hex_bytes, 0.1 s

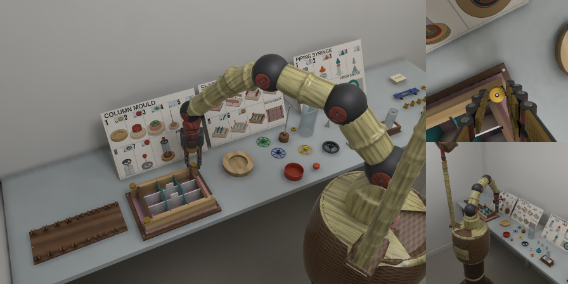R -78 1219 1140, 0 100 0, 100 0 5, 30. Base. Camera 1317, 0 69 72, 100 0 0

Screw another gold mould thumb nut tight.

80080080080780051EC6A800800800
